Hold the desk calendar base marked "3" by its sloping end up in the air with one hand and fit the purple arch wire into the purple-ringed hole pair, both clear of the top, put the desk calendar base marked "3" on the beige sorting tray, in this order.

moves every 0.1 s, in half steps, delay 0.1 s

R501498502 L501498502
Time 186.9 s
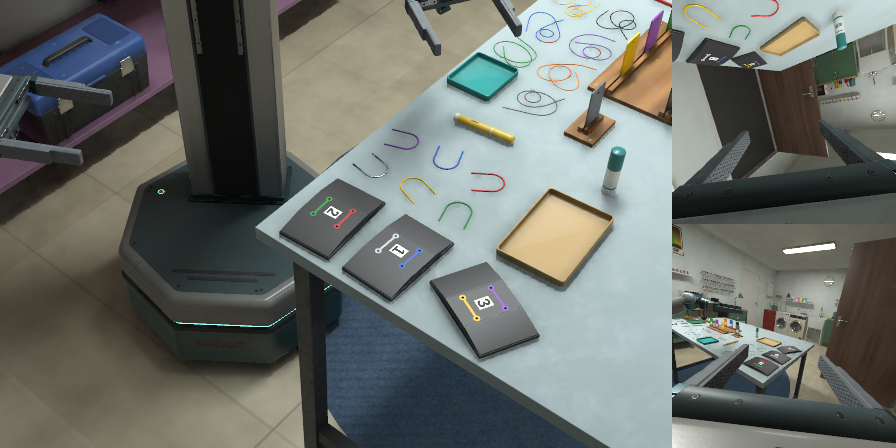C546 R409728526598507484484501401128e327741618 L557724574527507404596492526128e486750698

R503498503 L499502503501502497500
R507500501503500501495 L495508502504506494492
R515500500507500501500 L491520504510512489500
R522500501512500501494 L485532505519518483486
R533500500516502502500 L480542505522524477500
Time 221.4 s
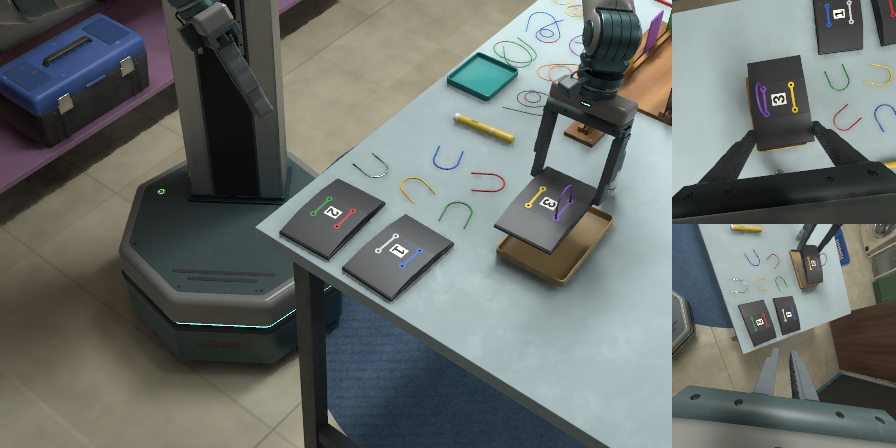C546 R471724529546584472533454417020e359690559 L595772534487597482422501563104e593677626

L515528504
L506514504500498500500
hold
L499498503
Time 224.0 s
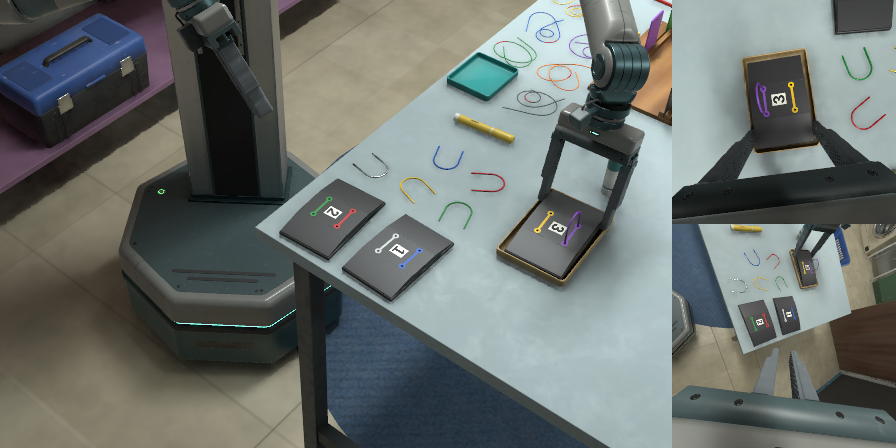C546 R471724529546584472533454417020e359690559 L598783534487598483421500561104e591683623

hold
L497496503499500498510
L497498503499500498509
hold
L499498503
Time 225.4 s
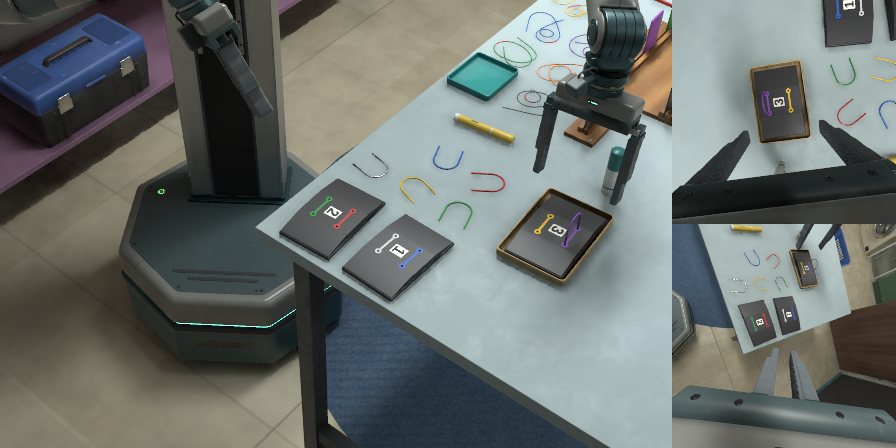C546 R471724529546584472533454417020e359690559 L596766537495598481420507560127e596669630

L448420565492492462500
L446426566492492462500
L457440555492494468500
L469456538495496478500
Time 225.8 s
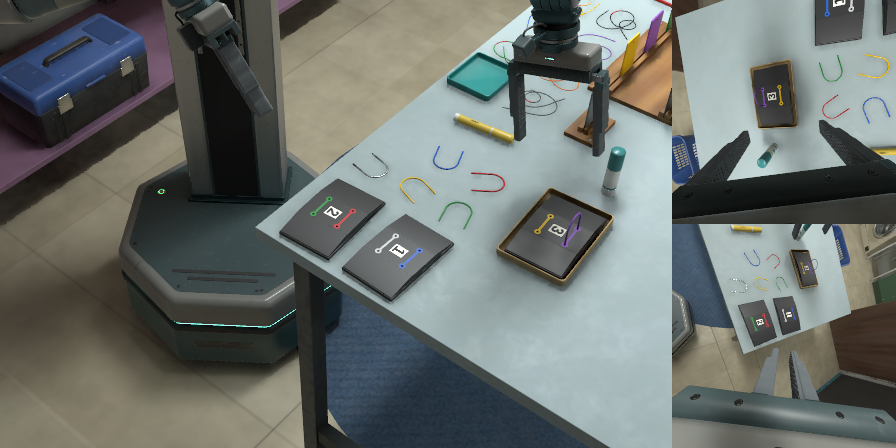C546 R471724529546584472533454417020e359690559 L587753548518596476422528556127e598653638

L483474521497498488500
hold
L498496505
hold
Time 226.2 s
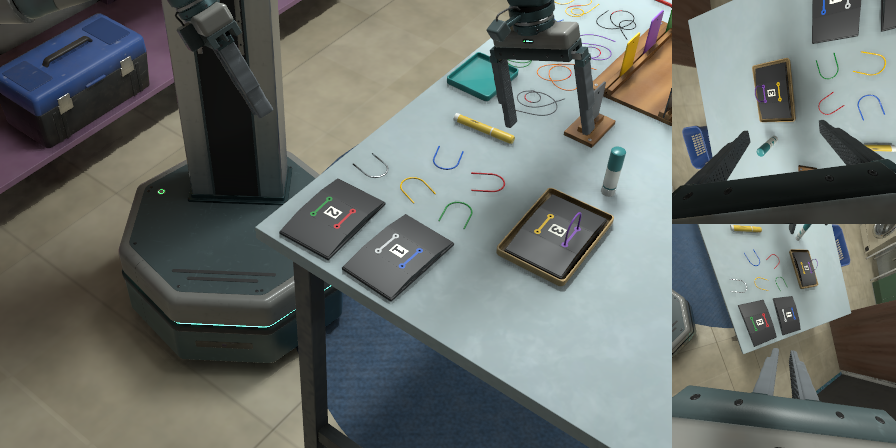C546 R471724529546584472533454417020e359690559 L585751550523594475423533554127e598651639

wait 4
L497498503
hold
hold
hold
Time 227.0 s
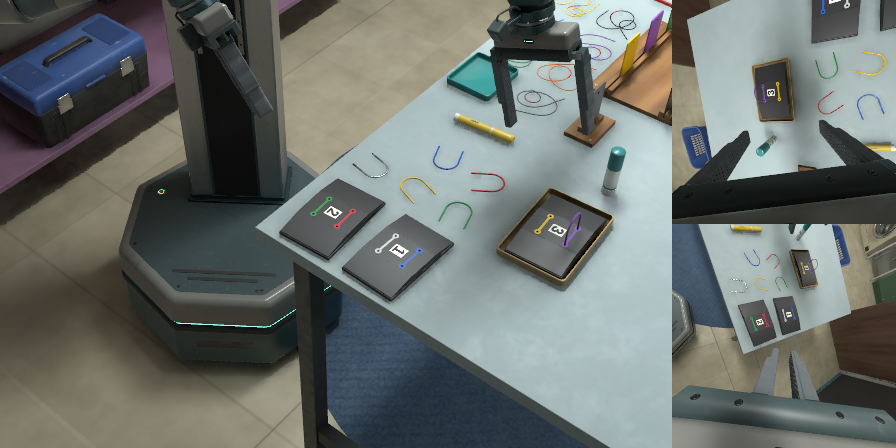C546 R471724529546584472533454417020e359690559 L585751550523594475423533555127e598651639

hold
hold
hold
hold
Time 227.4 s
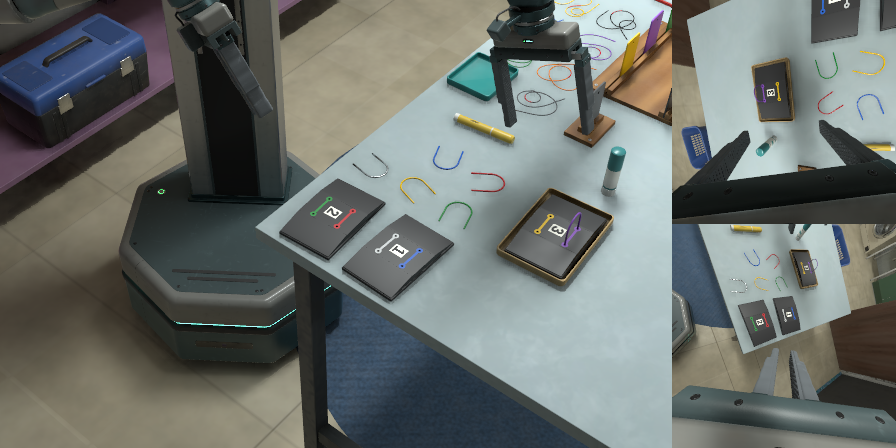C546 R471724529546584472533454417020e359690559 L585751550523594475423533555127e598651639

hold
hold
hold
hold
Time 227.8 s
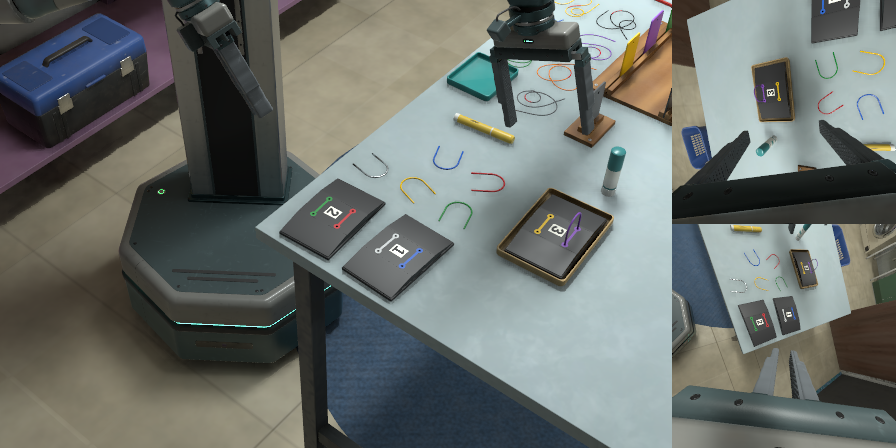C546 R471724529546584472533454417020e359690559 L585751550523594475423533555127e598651639

done
